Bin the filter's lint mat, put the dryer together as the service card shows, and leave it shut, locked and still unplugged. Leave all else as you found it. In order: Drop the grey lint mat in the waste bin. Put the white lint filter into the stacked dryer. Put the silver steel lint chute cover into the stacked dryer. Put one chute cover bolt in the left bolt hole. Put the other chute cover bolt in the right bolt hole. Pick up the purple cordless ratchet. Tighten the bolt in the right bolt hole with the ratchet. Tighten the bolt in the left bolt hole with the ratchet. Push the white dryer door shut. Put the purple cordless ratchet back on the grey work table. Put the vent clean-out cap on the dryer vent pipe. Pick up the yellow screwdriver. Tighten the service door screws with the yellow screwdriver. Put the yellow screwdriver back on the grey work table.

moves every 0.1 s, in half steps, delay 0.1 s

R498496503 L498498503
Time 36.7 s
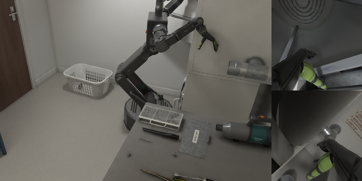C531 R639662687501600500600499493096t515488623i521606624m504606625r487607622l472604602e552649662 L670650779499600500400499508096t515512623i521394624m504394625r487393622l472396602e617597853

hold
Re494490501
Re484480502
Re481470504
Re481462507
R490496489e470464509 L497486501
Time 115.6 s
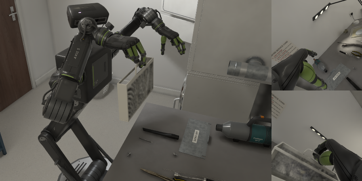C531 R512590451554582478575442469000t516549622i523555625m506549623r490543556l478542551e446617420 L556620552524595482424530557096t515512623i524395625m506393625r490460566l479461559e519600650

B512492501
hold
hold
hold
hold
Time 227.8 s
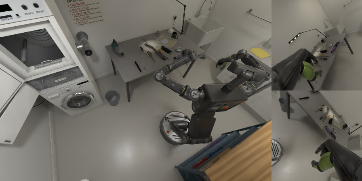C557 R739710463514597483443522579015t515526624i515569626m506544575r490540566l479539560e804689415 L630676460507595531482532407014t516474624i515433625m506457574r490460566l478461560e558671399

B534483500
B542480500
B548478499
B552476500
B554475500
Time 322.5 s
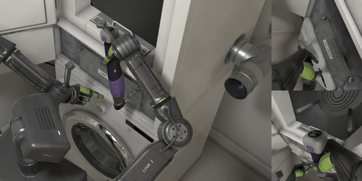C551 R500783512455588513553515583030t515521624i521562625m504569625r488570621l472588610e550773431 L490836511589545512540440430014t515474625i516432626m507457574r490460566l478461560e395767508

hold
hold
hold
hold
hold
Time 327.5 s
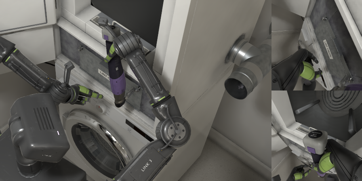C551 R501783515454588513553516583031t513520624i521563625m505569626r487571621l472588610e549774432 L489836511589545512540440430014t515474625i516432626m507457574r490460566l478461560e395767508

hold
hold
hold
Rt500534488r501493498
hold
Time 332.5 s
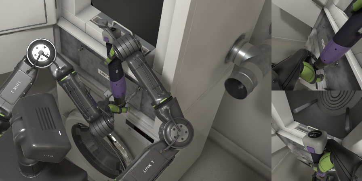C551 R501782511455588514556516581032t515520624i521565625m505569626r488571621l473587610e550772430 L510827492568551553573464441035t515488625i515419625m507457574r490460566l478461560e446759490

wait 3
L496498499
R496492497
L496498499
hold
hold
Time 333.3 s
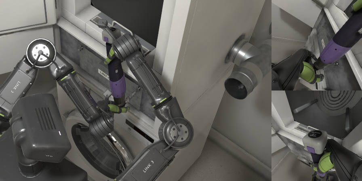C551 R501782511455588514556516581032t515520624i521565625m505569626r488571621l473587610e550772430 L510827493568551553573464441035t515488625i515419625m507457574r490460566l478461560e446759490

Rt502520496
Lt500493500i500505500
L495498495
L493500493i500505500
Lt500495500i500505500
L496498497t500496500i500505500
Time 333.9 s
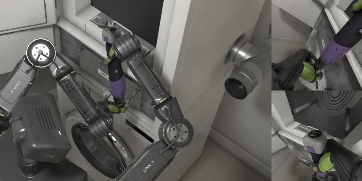C551 R501782511455588514556516581032t516520624i521565625m505569626r488571621l473588610e550772430 L509827492568551553572464441026t515481625i515424625m507457574r490460566l478461560e446759490

Lt500496500i500505500
Lt500496500i500504500
Lt500495500i500504500
Lt500495500i500504500
Lt500495500i500505500
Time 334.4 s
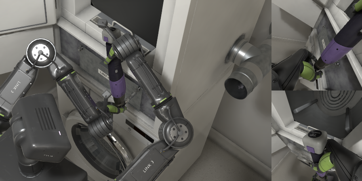C551 R501782511455588514556516581032t516520624i521565625m505569626r488571621l473588610e550772430 L509827492568551553573464441017t515475625i515430625m507457574r490460566l478461560e446759490

Lt500495500i500505500
Lt500497499i500503499
R496494497500502500500 Lt500490497i501509497m500500498r500499498l501500498
Lt501484495i502515495m500500497r500500497
Lt502482495i503518495l501500497
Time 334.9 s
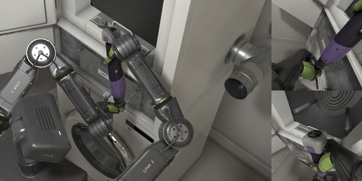C551 R501782511455588514557516581032t516520624i521565625m505569626r488571621l473588609e550772430 L509827492568551553573464441012t515471624i515432625m507457572r490460564l479461558e446759490

R498492498 Lt502483495i503518495m500500497r500500497l501500497
Lm500500497r500500497
R498494498 Lt502482494i503519494m500500497r500500497l500500498
R498494502 L498498502m500500497r500500497l500500498
R499496506 L498500508m500500497l500500498
R498498508 L498500510m500500497r500500497l500499498
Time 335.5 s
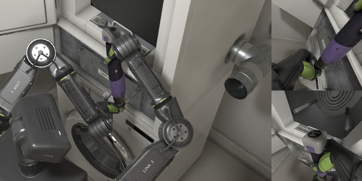C551 R501782512455588514557516581032t516520624i521565625m505569626r488571621l473588609e549772431 L509827492568551553573464441011t515470624i516432625m507456568r491460560l479461554e446759490

R498496508 L498500508m500500497r499499498l500499498
R499494504 L499498504
R498494500 Lm500499498r500499499l500499499
hold
Lr500499499l500499499
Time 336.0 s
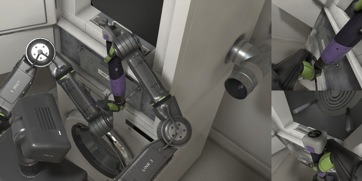C551 R501783514455588514557516581032t516520624i521565625m505569626r488571621l473589609e549773432 L509828494568551553573464441012t515470624i516432625m507455563r490459557l478459552e445760491

hold
hold
Lm500499499r500499499
Rt500519495
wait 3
L500498502
L502498502
L502496502
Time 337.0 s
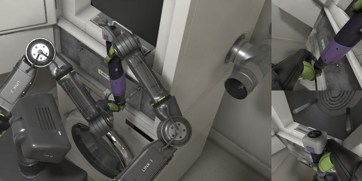C551 R501783514455588514557516581032t515520624i521565625m505569626r488571621l473589609e549773432 L509828494568551553573464441012t515471624i516432625m507454563r490458556l478459551e445760491

L501496504
hold
R498494498
L502498500
L500498500
L498498502t504482494r499499500
L498496502
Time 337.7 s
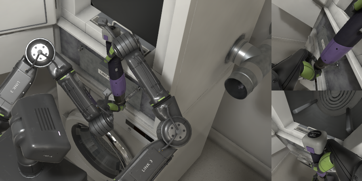C551 R501783514455588515557516581032t515520624i521565625m505569626r488571621l473589609e549773432 L509828494568551553573464441012t515471624i516432625m507454563r490458556l478459551e445760491

L498494498
hold
hold
L499496496
L500494498
L502494500
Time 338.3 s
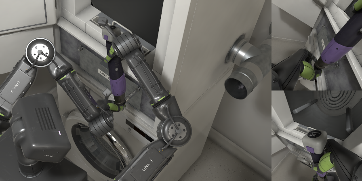C551 R501783514455588514557516581032t515520624i521565625m505569626r488571621l473589609e549772432 L510828494568551553573464441012t516471624i516432625m507454563r490457556l478459551e445760491

hold
L500496502
L502498502
L500498500
L498498500
L498500502
L498502500
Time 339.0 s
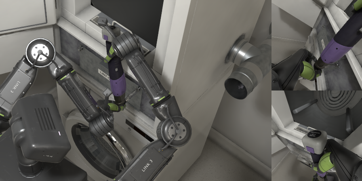C551 R501783514455588514557516581032t515520624i521565625m505569626r488571621l473589609e549772432 L510828494568551553573464441012t516471624i516432625m507454563r490457556l478459551e445760491

L496502499
L496500501
L500498502
hold
L502498500
L502498502
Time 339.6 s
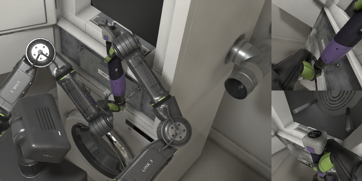C551 R501783513455588514557516581032t515520624i521565625m505569626r488571621l473589609e549773432 L510828494568551553573464441012t516471624i516433625m507454563r490457556l478459551e446760491

L498498502
L496496501
hold
L496496499
L496494499
L498492500
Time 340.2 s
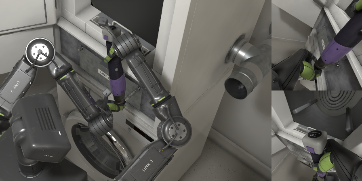C551 R501783514455588515557516581032t515520624i521565625m505569626r488571621l473589609e549773432 L509828495568551553573464441012t516471624i516433625m507454563r490457556l478459551e445760491

L500494502
hold
L500496502
L502494502
hold
L498494498
L500494500
hold
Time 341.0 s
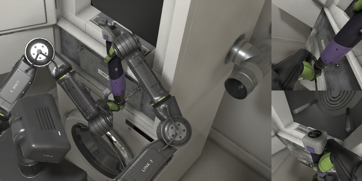C551 R501783514455588514557516581032t515520624i521565625m505569626r488571621l473589609e549773432 L509828495568551553573464441012t515471624i515432625m507454563r490457556l478459551e445760491

L502496502t505482495
hold
L501494504
L502494502
L502492498
L502494500
hold
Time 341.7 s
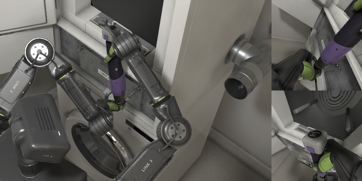C551 R501783514455588514557516581032t515520624i521565625m505569626r488571621l473589609e548773432 L509828495568551553573464441012t515471624i515432625m507454563r490457556l478459551e445760491

L501494504
hold
hold
L502494500
L505494497
L505492497
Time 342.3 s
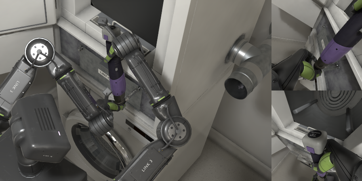C551 R501783514455588514556516581032t515519624i521565625m505569626r488571621l473589609e549773432 L510828494568551553573464441012t515471624i515432625m507454563r490457556l478459551e445760491

L502494498
R498496498500500500500 L501496496
R498496498
L501498496
R499494496 L498500498
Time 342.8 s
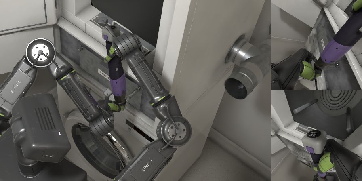C551 R501783514455588514556516581032t515519624i521565625m505569626r488571621l473589609e548773432 L510828494568551553573464441012t516471624i516432625m507454563r490457556l478459551e446760491

L498500500
L500498500
L502498502
L500500502
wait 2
L498502500
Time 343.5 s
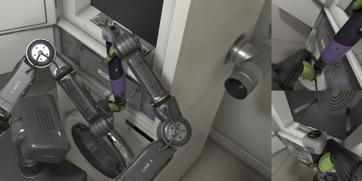C551 R501783513455588514556516581032t515519624i521565625m505569626r488571621l473589609e549773432 L510828494568551553573464441012t516471624i516432625m507454563r490457556l478459551e446760491

hold
L496502501
L494504499
L498502500
L500500500
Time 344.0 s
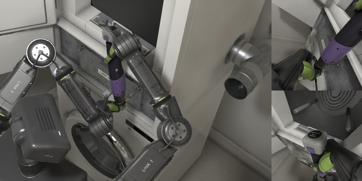C551 R501783514454588514556516581032t515519624i521565625m505569626r488571621l473589609e549773432 L509829494568551553573464441012t517471624i516433625m507454563r490457556l478459551e446760491

L502498500
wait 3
L498498500
L498498502
L498500502
Rt502520495m499487495r501495499 L494498499
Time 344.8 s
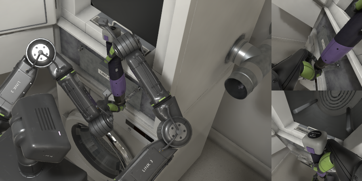C551 R501783514454588514556516581032t515519624i521565625m505569626r488571621l473589609e549773432 L509829494568551553573464441012t516471624i516433625m507454563r490457556l478459551e445760491

L496496501
hold
L500498502
hold
L502496502
hold
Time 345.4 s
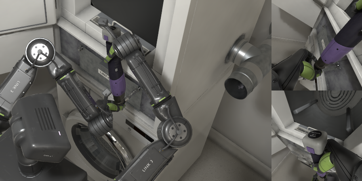C551 R501783514454588515556516581032t515520624i521565625m503569626r488571621l473589609e549773431 L509828495568551553573464441012t516471624i516433625m507454563r490457556l478459551e445760491

L498498502
L496496499
L498494502
L498492500
L496492497
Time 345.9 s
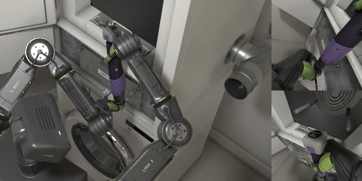C551 R501783514454588515556516581032t515520624i521564625m503569626r488571621l473589609e549773431 L509828495568551553572464441012t516471624i516433625m507454563r490457556l478459551e445760491

L498492500
L500494502
L499494504
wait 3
L500492500
hold
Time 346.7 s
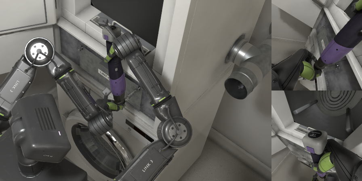C551 R501782514454588515556516581032t515520624i521564625m503569626r488571621l473589609e549773431 L509828495568551552572464441012t515471624i516433625m507454563r490457556l478459551e445760491

L498492500
L498490498
hold
L500492498
L500492500
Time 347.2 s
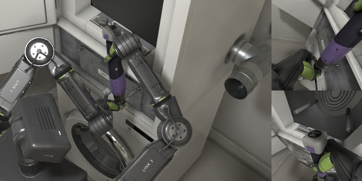C551 R501782514454588515556516581032t515520624i521564625m503569626r488571621l473589609e549773431 L509827495568551552572464441012t515471624i516433625m507454563r490457556l478459551e445759491

L500492502t506482494
L499492504
hold
hold
L500492500
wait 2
L500494502
L502494502
Rt500520496m501487495r500496499
L502494502
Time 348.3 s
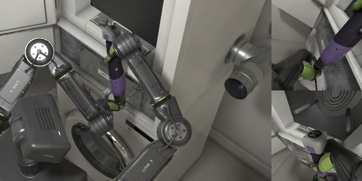C551 R501782513454588515556516581032t515520624i521564625m503569626r488571621l473589609e549773432 L509827494568551552573464441012t515471624i515433625m507454563r490457556l478459551e445760491

L502494500
L502492498
hold
L501494496
L501496496
hold
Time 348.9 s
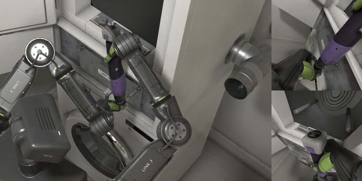C551 R501782514455588514556516581032t515519624i521564625m504569626r488571621l473589609e549773432 L510827494568551553573464441012t516471624i516433625m507454563r490457556l478459551e446760491

L498494498
L498496500
hold
L500496502
hold
L499496504
L499498504
L498498500
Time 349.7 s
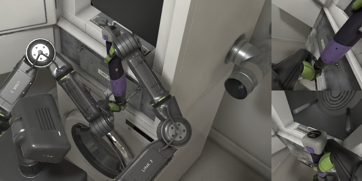C551 R501783513455588514556516581032t515520624i521564625m504569626r488571621l473589609e549773432 L510828494568551553572464441012t516471624i516433625m507454563r490457556l478459551e446760491

L498500500
hold
L496502499
L496502499
hold
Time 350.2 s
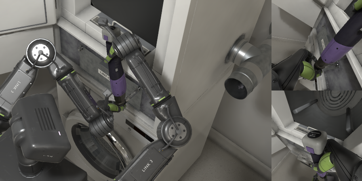C551 R501783514455588514556516581032t515519624i521564625m504569626r488571621l473589609e549773432 L510828494568551553572464441012t517471624i516433625m507454563r490457556l478459551e446760491

L494500497
L496502497
L500500500
L502498502
L502498502
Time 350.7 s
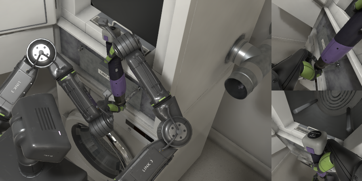C551 R501783513454588514556516581032t514519624i521564625m504569626r488571621l473589609e549773432 L510829494568551553573464441012t517471624i516433625m507454563r490457556l478459551e446760491

hold
L502498502
L498498502
L496498501
Rt502520495i499498499m501487495 L498500502
L496498501
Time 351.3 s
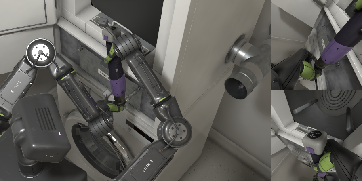C551 R501783514454588514556516581032t514519624i521564625m504569626r488571621l473589609e549773432 L509829494568551553572464441012t517471624i516433625m507454563r490457556l478459551e446760491

L494498501
L496498501
L500498502
hold
L502498502
hold
L502496500
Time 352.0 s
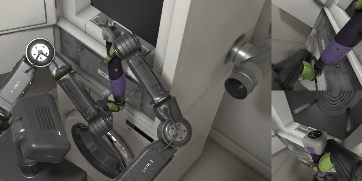C551 R501783513454588515556516581032t515520624i520564624m504569626r488571621l473589609e549773431 L509829495568551553573464441012t516471624i516433625m507454563r490457556l478459551e445760491

hold
L498496502
hold
L498494500
L496492497
L498492500
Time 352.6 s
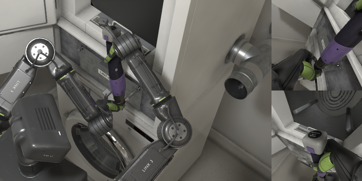C551 R501783514454588515556516581032t515520624i520564624m504569626r488571621l473589609e549773432 L509828495568551553572464441013t516471624i516433625m507454563r490457556l478459551e445760491

L498494502
L499496504
hold
L500494502
L502494502
hold
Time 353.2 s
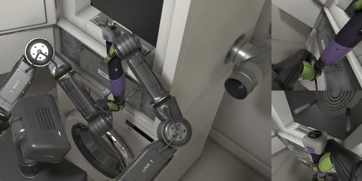C551 R501783514454588515556516581032t515520624i520564624m504569626r488571621l473589609e549773431 L509828495568551553573464441013t516471624i516433625m507454563r490457556l478459551e445760492

L501494504
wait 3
L502494500
L504494499
hold
L502496500
L500496500
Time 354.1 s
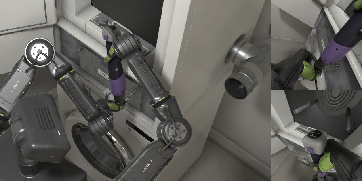C551 R501783514454588514556516581032t515520624i520564624m504569626r488571621l473589609e549773432 L509828495568551553573464441012t516471624i516433625m507454563r490457556l478459551e445760491

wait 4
L501496496t506473490i504527490
L501494494t507469488i505530488
Lt506469487i504531487
Lt506469487
hold
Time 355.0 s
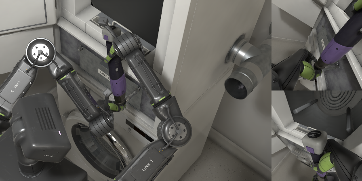C551 R502783514454588514556516581032t515520624i520564624m504569626r488571621l473589609e549773432 L510828494568551553573464441012t517470624i517433625m507454563r490457556l478459551e446760491

hold
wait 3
L496496499
L494498497
L494498497
Rt499520495i500499500r500497499 L494498497
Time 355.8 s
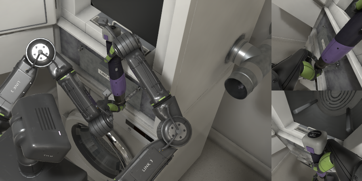C551 R501783514455588514556516581032t515520624i520564624m504569626r488571621l473589609e549773432 L509828494568551553573464441012t518470624i518433625m507454563r490457556l478459551e446760491

hold
hold
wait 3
L498496500
L500496500
L500496500
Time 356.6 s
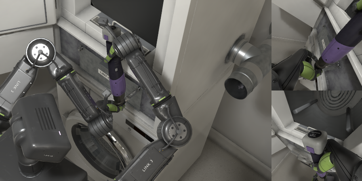C551 R501783514454588514556516581032t515520624i520565625m504569626r488571621l473589609e549773432 L509828494568551553573464441012t518470624i519433625m507454563r490457556l478459551e445760491

L500496500
L500496502
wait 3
Rt501529491i500495499m500485494r500496499l500501500
Rt502534488i500492498m501483493r500495499
Rt502535488i500491498 L500496502
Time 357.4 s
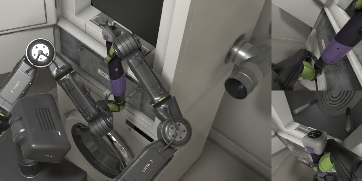C551 R501783513454588515556516581031t515520624i521564625m504569626r488571621l473589609e549773432 L509828494568551553573464441012t518470624i518433625m507454563r490457556l478459551e445760491

Ri500494499m501482493l500499500
Lt506470487i502532486
hold
Rl500499500
hold
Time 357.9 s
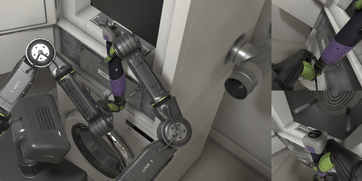C551 R501783513454588514556516581030t515521624i521562625m504569626r487571621l473588609e549773432 L509828494568551553573464441012t517470624i517433625m507454563r490457556l478459551e445760491

hold
Rt501534488r501494499l500499500 L500496500
hold
hold
hold
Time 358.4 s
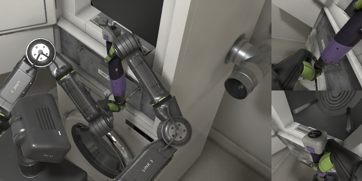C551 R501783513454588514556516581030t515521624i521562625m504569626r488571621l473586609e549773432 L510828494568551553573464441012t517470624i517433625m507454563r490457556l478459551e446760491

hold
R500494500 L500496502
R502494502
R502494502
R502494502
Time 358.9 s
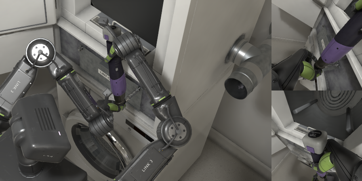C551 R502783514454588514556516581030t515521624i521562625m504569626r488571621l473586609e548773432 L510828494568551553573464441012t517470624i517433625m507454563r490457556l478459551e445760491

hold
R502494498
hold
L502498500
hold
